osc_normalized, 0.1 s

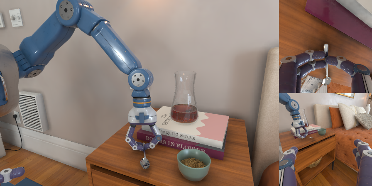R 539 -138 121, 65 74 -13, 75 -66 1, 126, tips 0 -75 146, 12 74 147, -12 74 147. L 610 227 12, 6 -15 -99, 92 39 0, 0, tips 0 10 129, 12 -9 129, -12 -5 130. Camera 844 -239 361, -44 85 -28, 89 44 -4

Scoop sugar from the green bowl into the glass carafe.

[0.000, 0.000, 0.000, 0.000, 0.000, 0.000, -1.00, 0.000, 0.000, 0.000, 0.000, 0.000, 0.000, 0.000, 0.000, 0.000, 0.000, 0.000, -0.019, 0.000, 0.000, 0.000, 1.00, 0.000, 0.000, 0.000, 0.000, 0.000, 0.000, 0.000, 0.000, 0.000]
